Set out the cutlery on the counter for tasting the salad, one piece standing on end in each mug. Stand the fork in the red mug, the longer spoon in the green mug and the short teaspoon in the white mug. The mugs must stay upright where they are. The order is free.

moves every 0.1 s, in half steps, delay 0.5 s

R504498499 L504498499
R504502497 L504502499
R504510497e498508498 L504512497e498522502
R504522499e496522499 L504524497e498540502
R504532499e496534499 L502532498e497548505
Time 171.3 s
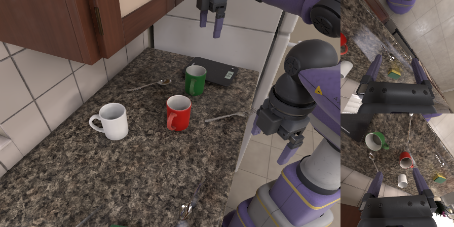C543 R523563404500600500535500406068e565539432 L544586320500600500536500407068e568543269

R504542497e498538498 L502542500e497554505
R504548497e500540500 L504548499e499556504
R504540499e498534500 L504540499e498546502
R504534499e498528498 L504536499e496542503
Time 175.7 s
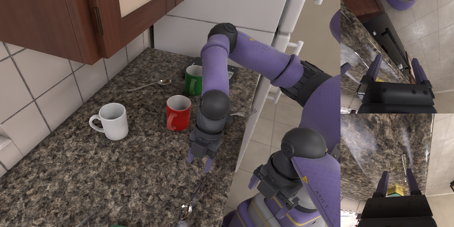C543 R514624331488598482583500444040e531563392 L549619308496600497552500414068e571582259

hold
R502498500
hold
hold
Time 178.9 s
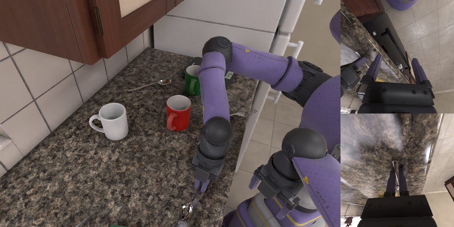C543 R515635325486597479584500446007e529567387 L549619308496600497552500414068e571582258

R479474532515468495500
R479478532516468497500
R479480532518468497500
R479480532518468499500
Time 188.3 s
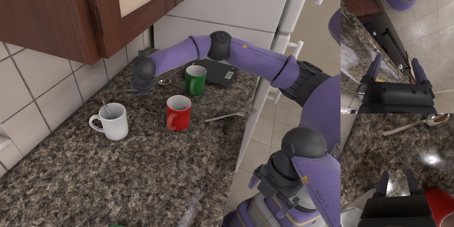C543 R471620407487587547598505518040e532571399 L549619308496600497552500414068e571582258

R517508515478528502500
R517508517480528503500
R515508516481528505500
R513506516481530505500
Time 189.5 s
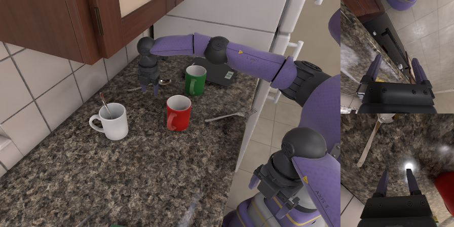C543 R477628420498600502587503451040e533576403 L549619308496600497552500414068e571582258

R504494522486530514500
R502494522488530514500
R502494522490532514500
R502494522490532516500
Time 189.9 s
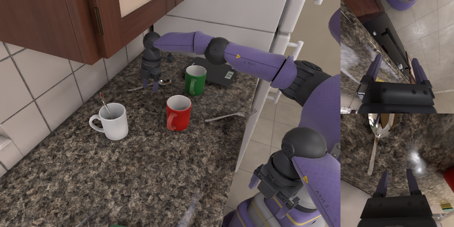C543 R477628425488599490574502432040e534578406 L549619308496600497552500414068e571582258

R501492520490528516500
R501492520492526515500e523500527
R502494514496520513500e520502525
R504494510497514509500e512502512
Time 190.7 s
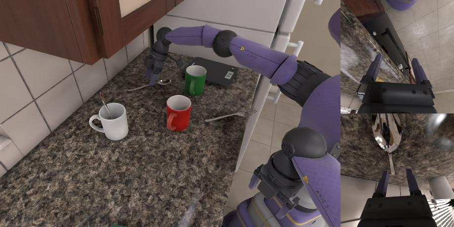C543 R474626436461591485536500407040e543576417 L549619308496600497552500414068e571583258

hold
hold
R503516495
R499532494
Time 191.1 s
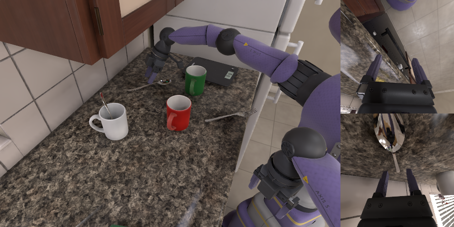C543 R474626438457589486529500404040e544576418 L549619308496600497552500414068e571582258

R501530494
R503522495
R506516497
R508510497
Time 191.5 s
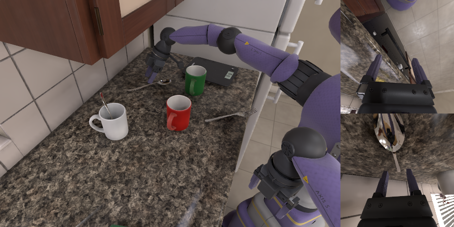C543 R474626438456589487529500404040e544576418 L549619308496600497552500414068e571582258

hold
R508498497
R508498497500500500460
hold
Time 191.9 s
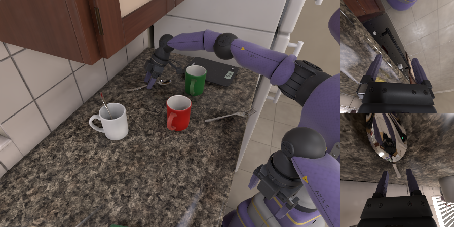C543 R473633438456589487529500404040e542581416 L549619308496600497552500414068e571582258

hold
hold
hold
hold
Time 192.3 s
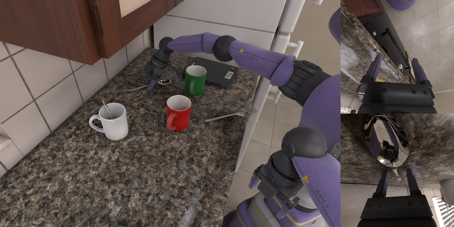C543 R473635438456589487529500404036e542581416 L549619308496600497552500414068e571582258

hold
hold
hold
R507496495
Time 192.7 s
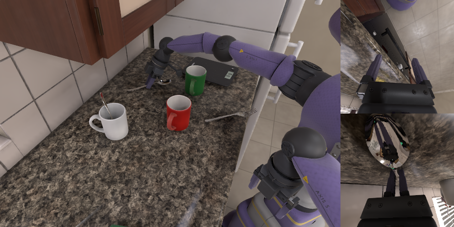C543 R473635438456589487529500404007e542581416 L549619308496600497552500414068e571582258

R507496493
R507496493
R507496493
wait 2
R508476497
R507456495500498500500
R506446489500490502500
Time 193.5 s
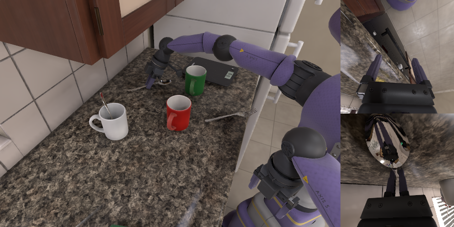C543 R473635438456589487529500404007e542580417 L549619308496600497552500414068e571582258

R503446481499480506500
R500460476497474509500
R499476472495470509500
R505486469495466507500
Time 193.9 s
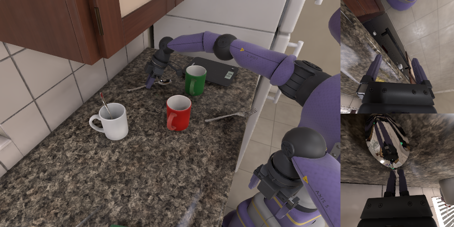C543 R473632438456589487529500404007e543578417 L549619308496600497552500414068e571582258

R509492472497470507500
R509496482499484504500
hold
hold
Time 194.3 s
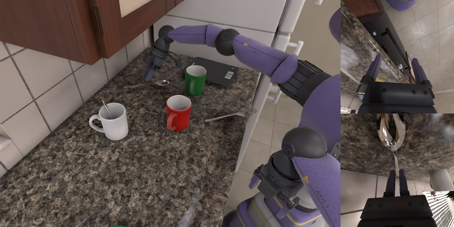C543 R472622434455587478544500410000e542577416 L549619308496600497552500414068e571582258

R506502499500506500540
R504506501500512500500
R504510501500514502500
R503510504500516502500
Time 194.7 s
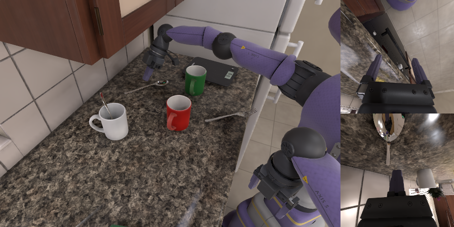C543 R472621430457584469559501419000e541578415 L549619308496600497552500414068e571582258

R503508504498516500500
R503510504498516500500
R503512504500516502500
R503514504500516502500
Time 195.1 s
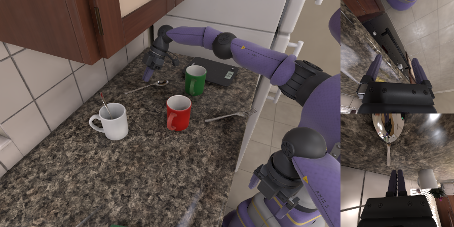C543 R471622431455584471554500416016e543577417 L549619308496600497552500414068e571582258

R505520505500514500500
R507526505500512500500
R506524501
R508518499
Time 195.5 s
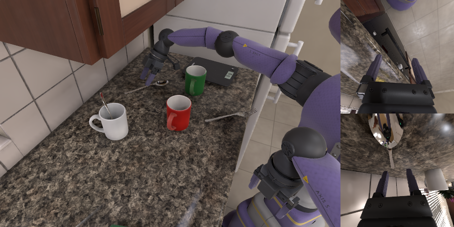C543 R470626433451584476543500410040e544577418 L549619308496600497552500414068e571582258

R508512499
R508508497
R507504495
hold
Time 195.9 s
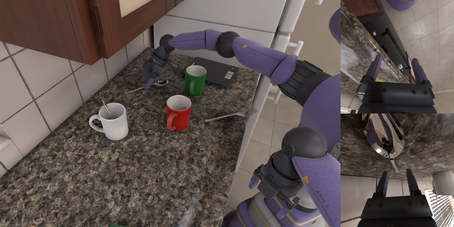C543 R470631434449584481534500406040e544580419 L549619308496600497552500414068e571582258

hold
R508496497500500500460
hold
hold
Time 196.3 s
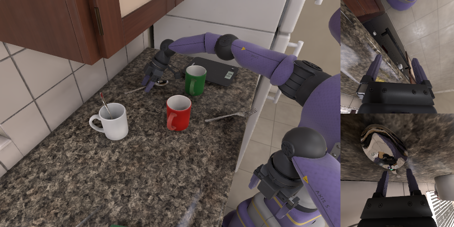C543 R470634435449584481534500406040e544581418 L549619308496600497552500414068e571582258

hold
hold
hold
hold
hold
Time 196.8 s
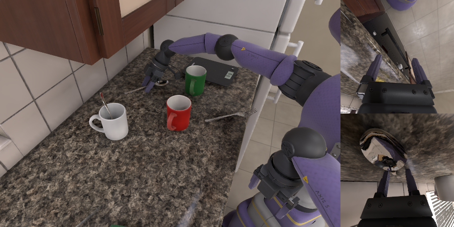C543 R470635435449584481534500406021e544581418 L549619308496600497552500414068e571582258

R506476497
R507456495
R505450481501490504500
R505456469499478504500
R506476461497470505500
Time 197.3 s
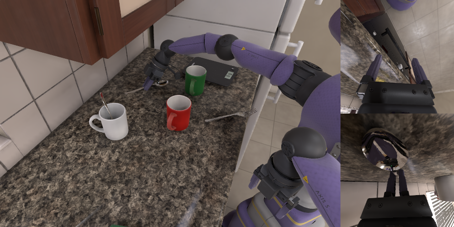C543 R470635435449584481534500406007e544581418 L549619308496600497552500414068e571582258

R509494456497466505500
R515502459497464505500
R525500465499464504500
R534498474498464502500
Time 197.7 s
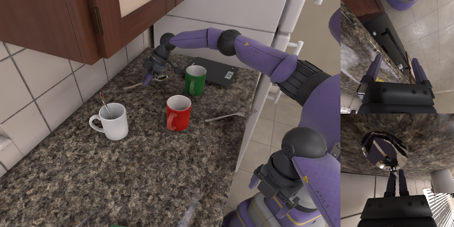C543 R470625432449583477542500409007e545577420 L549619308496600497552500414068e571582258

R541494477498464500500
R546494482500464500500
R548494486502464500500
R549496490502464498500
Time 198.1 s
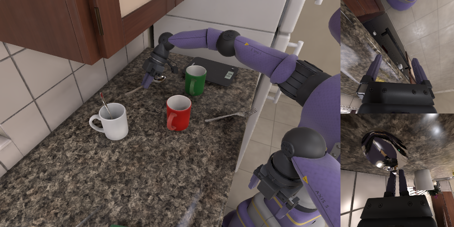C543 R472626424455581462565501424007e546578420 L549619308496600497552500414068e571582258

R550500494503466495500
R546508498504468497500
R541514501506472497500
R531516501506480497500
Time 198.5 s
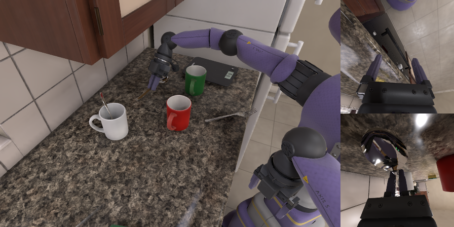C543 R480625420466581451583501444007e548578422 L549619308496600497552500414068e571582258

R522518498504488497500
R516516497502494500500
R510514498
R508512499500498500500
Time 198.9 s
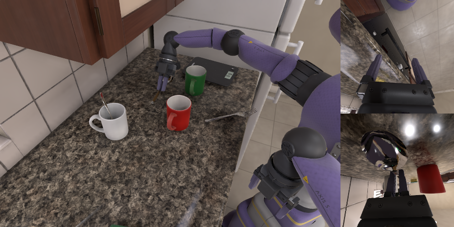C543 R489627421481583447594500466007e550579423 L549619308496600497552500414068e571582258

R506508497
R506508497
R506508497500500500527
hold
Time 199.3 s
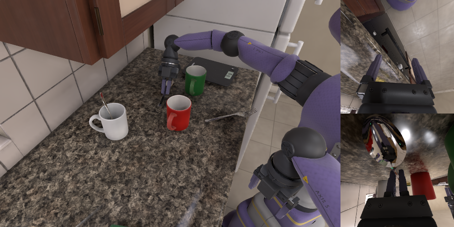C543 R491632421484583447596500472007e550580423 L549619308496600497552500414068e571582258

hold
hold
hold
hold
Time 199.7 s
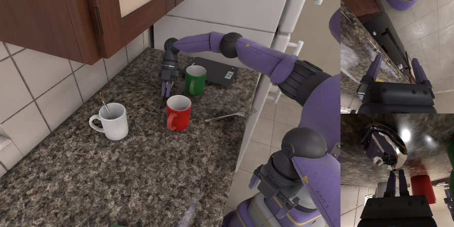C543 R491634421485583447596500473007e548581422 L549619308496600497552500414068e571582258

hold
hold
R507490495510500498500
R507482493521500494500
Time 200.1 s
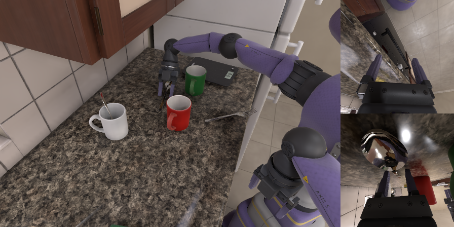C543 R491635421485583447596500473034e548581422 L549619308496600497552500414068e571582258

R505478493529500493500
R505480491533500490500
R503484491535502490500
R503490493535500490500
R505494495535500490500
R505496493535500490500
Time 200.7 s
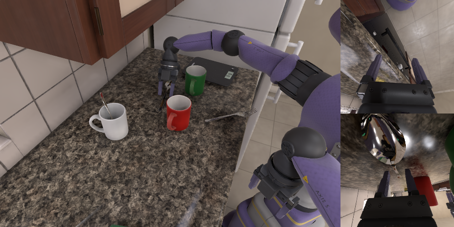C543 R491632420488591459596500473034e550578424 L549619308496600497552500414068e571582258

R505500493535500490500
R505502493535500490500
R505504495529500491500
R505506495523500492500
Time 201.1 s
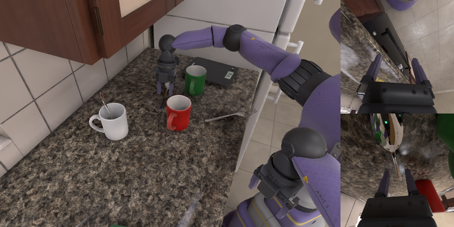C543 R491630419495599485596500472034e549574422 L549619308496600497552500414068e571582258

R504510497517500495500
R504512497510500496500
R506512497506500499500
R506510497506500499500
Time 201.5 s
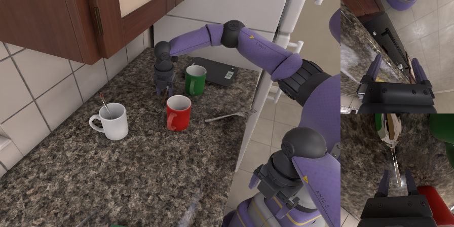C543 R491631418503599511596501473034e544569417 L549619308496600497552500414068e571582258

R506506499
hold
hold
R504496497500500500466
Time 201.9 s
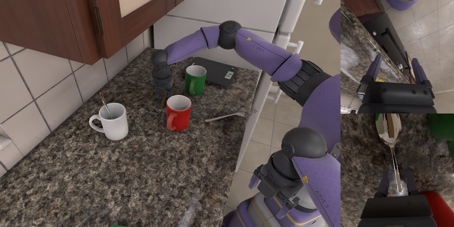C543 R491634418506598520596500472034e542568413 L549619308496600497552500414068e571582258

hold
hold
hold
hold
hold
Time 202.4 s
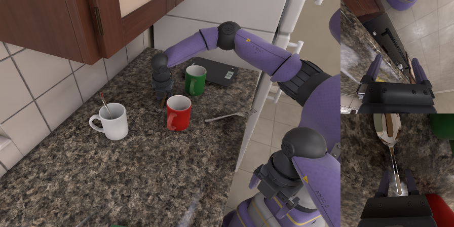C543 R491635418506597522596500472034e541569413 L549619308496600497552500414068e571582258

hold
hold
hold
hold
